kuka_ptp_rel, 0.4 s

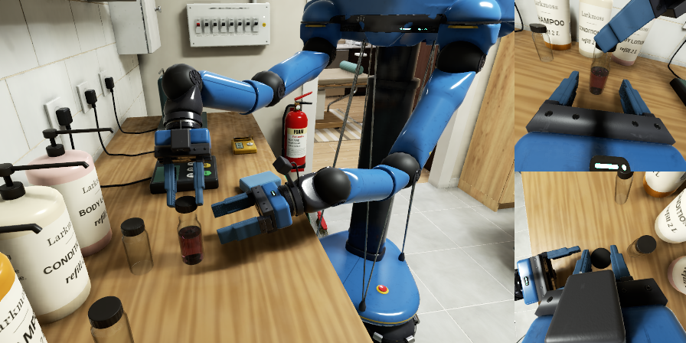R joints -3 75 34 24 -77 -37, 857 -79 134, 48 43 -77, 67 -74 0, 37. L joints -12 40 69 45 -41 137, 810 -41 75, 75 -63 -19, -64 -77 0, 75. Torso joints 516. Camera 1172 309 423, -72 -53 -44, -59 81 -1

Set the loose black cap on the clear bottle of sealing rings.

R: PTP_REL {A1 -0.03, A2 -0.05, A3 -0.28, A4 0.02, A5 0.30, A6 -0.11}
R: GRIP(0.0)
L: PTP_REL {A1 -0.48, A2 1.02, A3 -6.59, A4 8.73, A5 6.29, A6 -9.34}
L: GRIP(72.0)
